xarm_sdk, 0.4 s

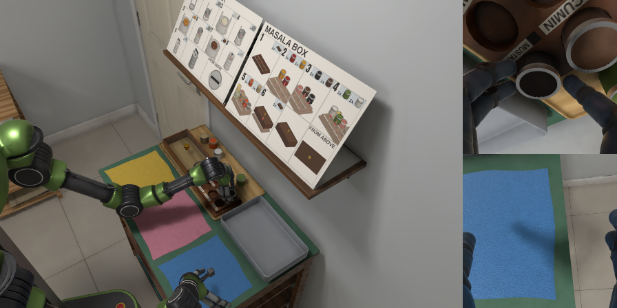R 598 -163 133, 53 21 -82, 37 -93 0, 126, tips 0 -75 146, 12 74 147, -12 74 147. L 745 274 58, 22 -10 -97, 43 90 0, 45, tips 0 32 145, 12 -30 146, -12 -30 146. Base. Camera 554 -700 1343, 14 68 -72, 98 -20 0
right.set_servo_cartesian([597.8, -162.5, 133.3, -179.9, -34.9, 21.5])
right.set_gripper_position(850)
right.move_thumb(0.0, -74.9, 145.6)
right.move_index(11.5, 73.6, 146.7)
right.move_middle(-11.5, 73.6, 146.7)
left.set_servo_cartesian([745.2, 273.9, 58.2, 180.0, 13.9, 154.3])
left.set_gripper_position(303)
left.move_thumb(0.0, 31.7, 145.4)
left.move_index(11.5, -30.1, 146.1)
left.move_middle(-11.5, -30.5, 146.3)
base.move(0.0, 0.0, 0.0)

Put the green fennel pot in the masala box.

right.set_servo_cartesian([597.8, -162.6, 133.2, -179.9, -34.9, 21.5])
left.set_servo_cartesian([745.3, 274.3, 86.8, 180.0, 13.9, 154.3])
left.set_gripper_position(304)
left.move_thumb(0.0, 32.0, 145.4)
left.move_index(11.5, -30.0, 146.1)
left.move_middle(-11.5, -30.8, 146.2)
